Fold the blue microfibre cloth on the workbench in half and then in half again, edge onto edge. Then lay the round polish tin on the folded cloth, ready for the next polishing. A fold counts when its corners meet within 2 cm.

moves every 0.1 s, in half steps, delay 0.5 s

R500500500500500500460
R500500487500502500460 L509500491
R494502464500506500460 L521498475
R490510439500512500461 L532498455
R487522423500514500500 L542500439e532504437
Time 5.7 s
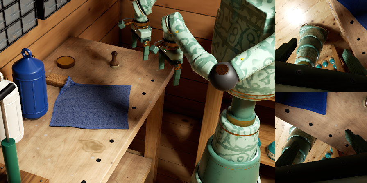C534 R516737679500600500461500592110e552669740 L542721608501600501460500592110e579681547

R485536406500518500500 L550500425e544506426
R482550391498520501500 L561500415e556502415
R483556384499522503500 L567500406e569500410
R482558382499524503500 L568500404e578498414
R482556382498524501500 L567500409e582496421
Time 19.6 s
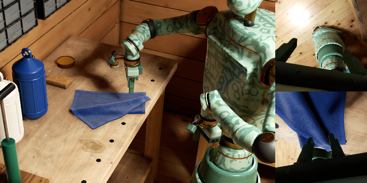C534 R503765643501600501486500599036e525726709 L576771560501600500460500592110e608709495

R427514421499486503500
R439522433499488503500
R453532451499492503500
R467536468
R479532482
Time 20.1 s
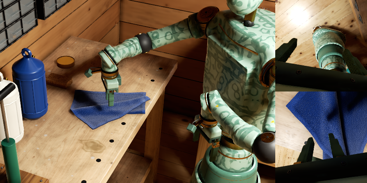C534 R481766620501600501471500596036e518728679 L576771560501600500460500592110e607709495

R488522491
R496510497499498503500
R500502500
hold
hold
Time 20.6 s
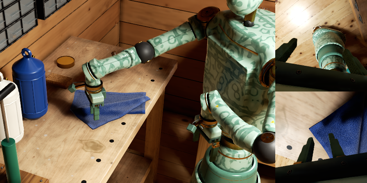C534 R470773607501600501465500594036e520726659 L576771560501600500460500592110e607709495

R500506500
R500518500498502501500
R500528500
R498530501
R500526500
R500520500
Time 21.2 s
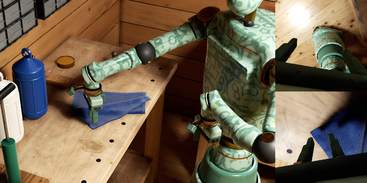C534 R469775607500600500464500593036e520726659 L576771560501600501460500592110e608709495

R500514500
R500510500
R500508500
R500506500
R500504500
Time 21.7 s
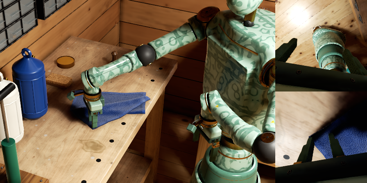C534 R469782607500600500465500594036e521728658 L576771560501600501460500592110e608709495

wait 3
R501504502500502500492
hold
R500504500500500500492
hold
R501504502500500500492
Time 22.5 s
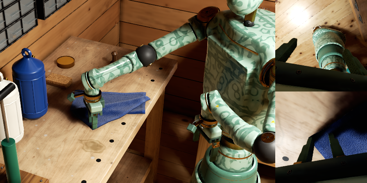C534 R469782607500600500464500593036e521728658 L576771560501600501460500592110e608709495

hold
R501504502500500500495
hold
R501504502499500498497
hold
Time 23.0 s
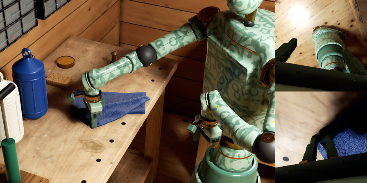C534 R469782607499600500465500594013e521728658 L576771560501600501460500592110e608709495

R501504502500500500497
hold
hold
hold
R497490511
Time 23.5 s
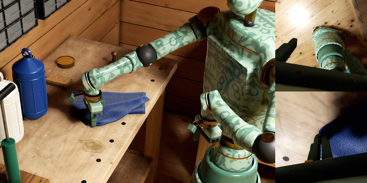C534 R469782607500600499465500594005e521728658 L576771560501600501460500592110e608709495

R494480522
R491468537
R488462550
R483460564
R477464579
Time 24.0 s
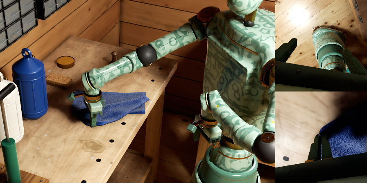C534 R469781607499600500465500594005e521728658 L576771560501600501460500592110e608709495

R474474590
R473482597502500499500
R473494597
R472502595
R474512590
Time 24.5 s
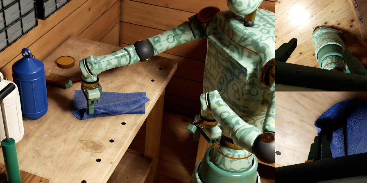C534 R465772622499600499465500594005e518727671 L576771560501600501460500592110e608709495

R476520581
R482526567
R487526551
R491522534
R494516522
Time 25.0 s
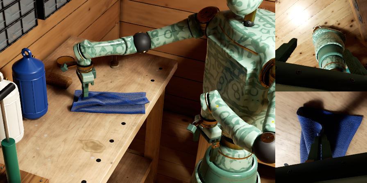C534 R457771646500600500465500594005e518726685 L576771560501600501460500592110e608709495

R498508513
R500502504
hold
hold
hold
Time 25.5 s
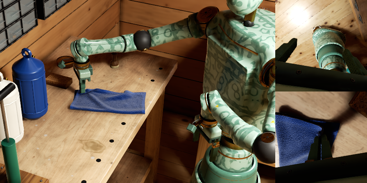C534 R454778659500600500465500594005e519727690 L576771560501600501460500592110e608709495

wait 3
R502498499500500500532
hold
R500498500
hold
R498500505
R496502514
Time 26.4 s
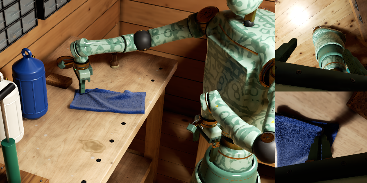C534 R454778659500600500465500594007e519728691 L576771560501600501460500592110e608709495

R491504525
R487502534
R487500539
R486494542
R486480537
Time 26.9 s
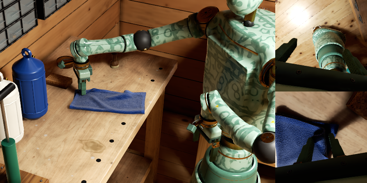C534 R453778661500600500465500594037e519727691 L576771560501600501460500592110e608709495

R489462526
R494450515500496500500
R499444503500490500500
R503452489503476501500
R505472477502456499500
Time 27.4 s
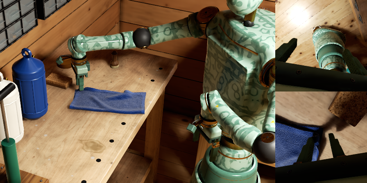C534 R449777670500600500465500594037e518725693 L576771560501600501460500592110e608709495

R508490468500438500500
R507498467500430500500
R508502464500426500500
R509502461500426500500
R509504463500428500500
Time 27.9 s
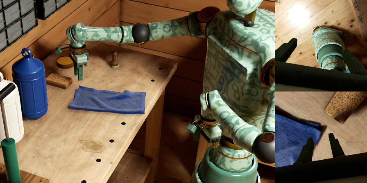C534 R449765670500600500448500585037e517721693 L576771560501600501460500592110e608709495

R508504464500430500500
R508514464500442500500
R509528461500458500500
R509534466500474500500
R506530474
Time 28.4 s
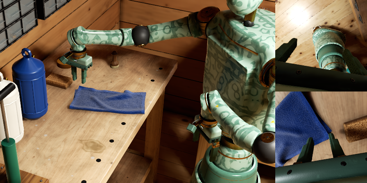C534 R451766660500600500406500535037e517722689 L576771560501600501460500592110e608709495

R504520486
R502510495
hold
hold
hold
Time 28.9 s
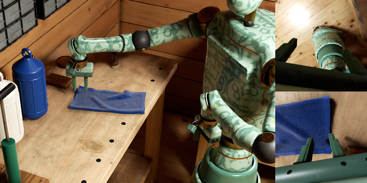C534 R453772651500600500400500501037e517725684 L576771560501600501460500592110e608709495

R501504502500502500500
R500518504500508500500
R500530504500510500500
R500532504
R502528504
R501524502
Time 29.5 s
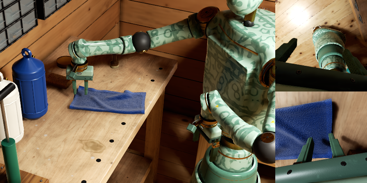C534 R453774650500600500400500502037e517726683 L576771560501600501460500592110e608709495

R501518502
R501512502
R501510502
R501508502
R501508502
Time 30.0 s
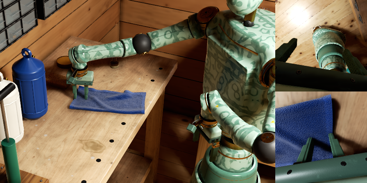C534 R453781651500600500400500506037e518728682 L576771560501600501460500592110e608709495

hold
R501506502
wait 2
R501506502500500500492
hold
R501506502500500500492
hold
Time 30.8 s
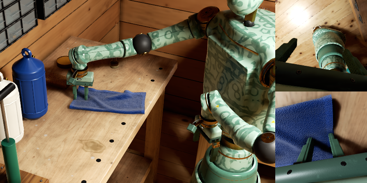C534 R453781651500600500400500506037e518728682 L576771560501600501460500592110e608709495

R501506502500500500492
hold
R501506502502500499494
hold
R501506502500500500496
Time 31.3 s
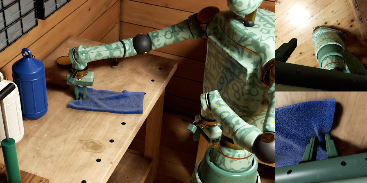C534 R453781651500600500400500506014e518728682 L576771560501600501460500592110e608709495

hold
R503506501500500500497
hold
hold
hold
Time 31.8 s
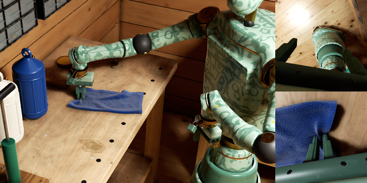C534 R453781651499600500400499506009e518728682 L576771560501600501460500592110e608709495

hold
R507490501
R514476501
R523460501500500500497
R534448500500500500497
R547438499502500499497
R562434496501500497497
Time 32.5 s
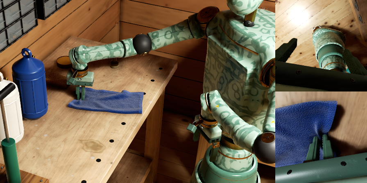C534 R453780651499600500400499506009e519728683 L576771560501600501460500592110e608709495

R575440496499500498497
R587452496499498498497
R597468498501498497497
R601486497500500496497
R600506496498500496497
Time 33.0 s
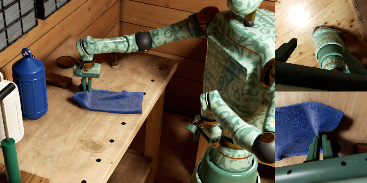C534 R463767651499600501400499506009e520728693 L576771560501600501460500592110e608709495

R597524495499500498497
R587536496501500497497
R573544497e527528520
R555546497499500498497
R540544499499500498497
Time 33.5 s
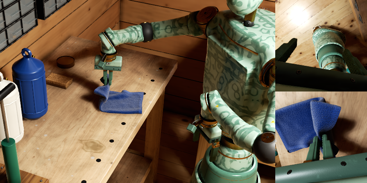C534 R490762649499600500400499506009e524725709 L576771560501600501460500592110e608709495

R525534500499500498497
R516524500500500500497
R509510500500498500497
R504502500500498500497
R502500499500500500497
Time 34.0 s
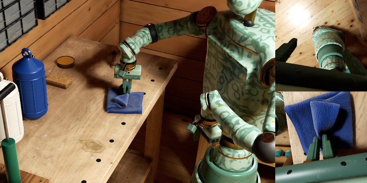C534 R505772649500600500400500506009e531732715 L576771560501600501460500592110e608709495

R500500500500500500497
R500500500499500498497
R500498500500500500497
R501496502500500500497
R503486501500500500497
R502474499
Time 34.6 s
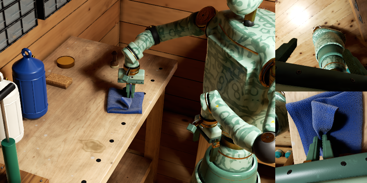C534 R507776649500600500400500505009e533734715 L576771560501600501460500592110e608709495

R499468498500500500497
R499472498
R500486496
R502500495500500500497
R502516495500500500497
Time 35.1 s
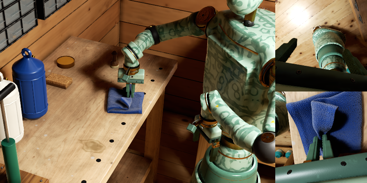C534 R507773649500600500400500505009e532732716 L576771560501600501460500592110e608709495

R501526497500500500497
R500528500500500500497e511524494
R500522500500500500497e511522494
R502512499500500500497
R500502500501500502497
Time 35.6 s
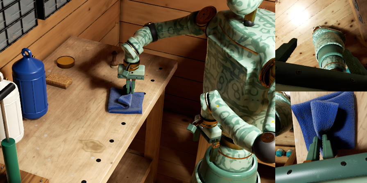C534 R507770648500600500400500506009e530730715 L576771560501600501460500592110e608709495

R501500502501500502497
R500500500500500500497
R500500500500500500497
R500498500500500500497
R496486500500500500497
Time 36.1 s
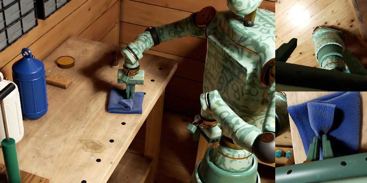C534 R507775647501600500400500506009e532734714 L576771560501600501460500592110e608709495

R489470501
R480454502
R474442503
R462432502
R450424504
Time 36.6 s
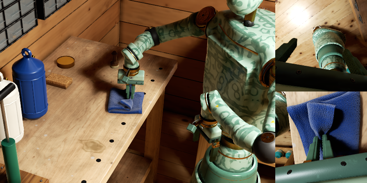C534 R507775647500600500400500506009e531734714 L576771560501600501460500592110e608709495

R435430506500502500500e472460481
R421442506e474472473
R412468505e478486464
R405494506e482492462
R408522507e486508458
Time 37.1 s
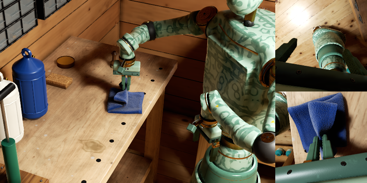C534 R499761648500600500400500506009e525723712 L576771560501600501460500592110e608709495

R417538506
R434546504
R452546503
R465538503
R476530502
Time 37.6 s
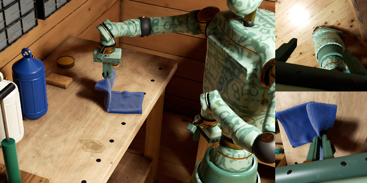C534 R477752650501600500400501507009e519719703 L576771560501600500460500592110e607709495

R488516500
R498506501
hold
hold
hold
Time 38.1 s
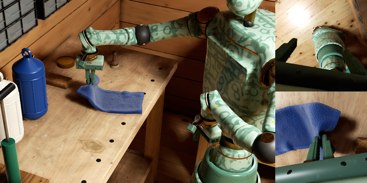C534 R463762651501600500400501506009e518724693 L576771560501600500460500592110e607709495

hold
hold
hold
hold
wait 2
R513494500
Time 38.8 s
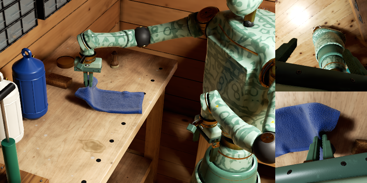C534 R462764651500600500400500506009e518725693 L576771560501600501460500592110e607709495

R526490497
R540486499
R553482496
R566484496500498500500
R578488496
R585496497
R588506495e521506539
R585518493
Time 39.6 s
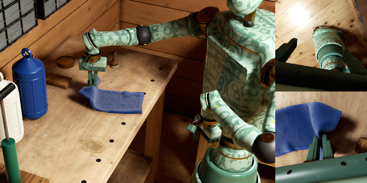C534 R469761650500600500400500506009e520724699 L576771560501600501460500592110e607709495

R581530495499500498500
R571538496
R560544497
R545544496
R533538498
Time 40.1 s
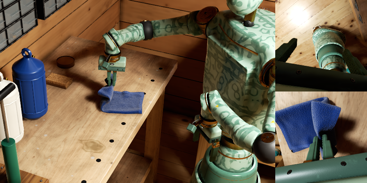C534 R491762649499600500400499506009e525725710 L576771560501600501460500592110e608709495

R521528497
R513520500
R507512501
R503502501500500500497
R500498500500500500497
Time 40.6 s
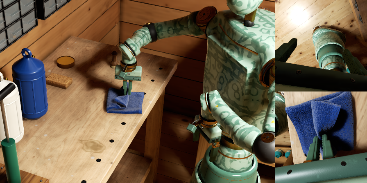C534 R506773648500600500400500506009e530730715 L576771560501600501460500592110e608709495

hold
R500500500500500500497
R502500499500500500497
R503500501500500500497
R501498502500500500497
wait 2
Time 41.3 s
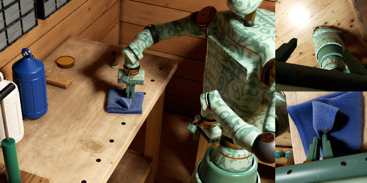C534 R507775648500600500400500506009e531732715 L576771560501600501460500592110e608709495

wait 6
R502500499500500500535
hold
hold
hold
R503500501
R513502500e505508502
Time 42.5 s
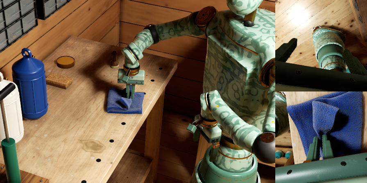C534 R507775648500600500400500506014e531732715 L576771560501600501460500592110e608709495

R529504498
R542504498
R549500498
R554496498
R551488497
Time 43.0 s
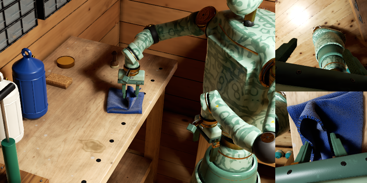C534 R508776647500600500400500506044e532732715 L576771560501600501460500592110e608709495

R538470498
R522456502500502500500
R498452513501510502500
R471460527500518504500
R444476548500532509500e515476535
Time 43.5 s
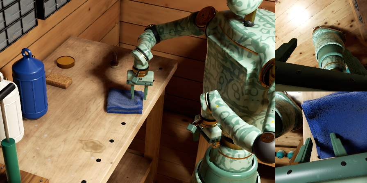C534 R520775647499600500400499506044e533732717 L576771560501600501460500592110e608709495

R426488565502544512500
R412496577501552515500
R403498582499556519500
R400500584498558522500
R401500586496558523500
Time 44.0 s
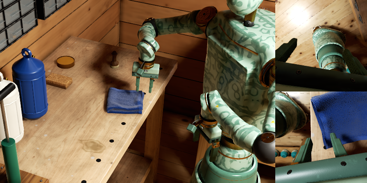C534 R519765651496600500401496516044e532724722 L576771560501600501460500592110e608709495

R401500586494556522500
R403498585490556524500
R402498583488556525500
R401500586488556525500
R400500584487554526500
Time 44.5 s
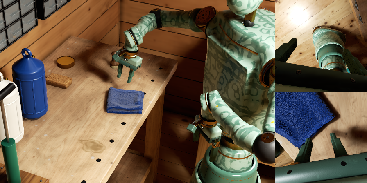C534 R494765671483598505422483561044e539717733 L576771560501600501460500592110e608709495

R400500584485552526500
R400498584482552526500
R403500582482552526500
R409502579481548524500
R417506570483540523500
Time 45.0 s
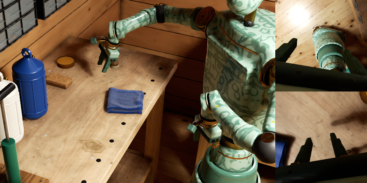C534 R466765697465593510472480594044e542715737 L576771560501600501460500592110e608709495

R431510558487530518500
R446516543491520512500
R463518529495510507500
R479518516
R491510505
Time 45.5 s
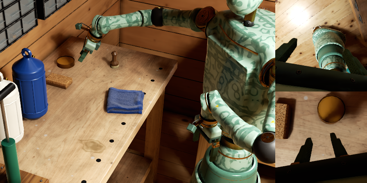C534 R441765718451586514519495598044e537719731 L576771560501600501460500592110e608709495

hold
hold
hold
R500500500500500500540
R500500500500500500540
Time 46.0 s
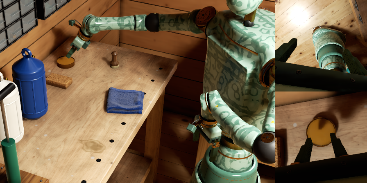C534 R432769726448584515528501596044e533722725 L576771560501600501460500592110e608709495

R502500499500500500540
R502498499500500500526
hold
hold
R498502501
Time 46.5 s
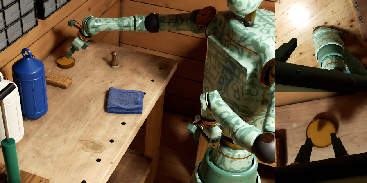C534 R432769725448584515528501596073e533722725 L576771560501600501460500592110e608709495

R492512502
R485524501502500499500
R480532502
R480534502501500502500
R484532504
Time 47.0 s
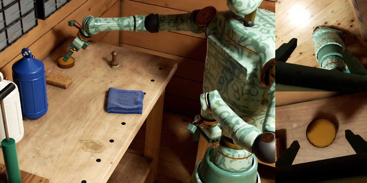C534 R432769725448584515528501596110e533722725 L576771560501600501460500592110e608709495

R487526505
R490518503
R494510501
hold
R500500500
